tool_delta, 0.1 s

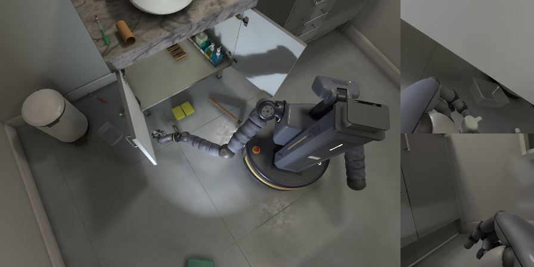R 954 1337 690, -32 45 83, 71 -47 53, 22, tips 14 22 124, 15 73 125, 6 44 74, -10 40 66, -21 39 59. L -287 1473 525, -69 35 63, 68 0 74, 7, tips 15 -33 124, 15 -65 125, 6 -45 63, -10 -43 56, -22 -42 51. Base. Camera 1621, 1 94 33, 100 -1 0

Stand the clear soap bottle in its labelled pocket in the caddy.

R500500500500500500499t500500500i500500500m500499500r500500500l500500500 L502524486482500507493t502488497i502512496m500500500r500500500l500500500 B500500500
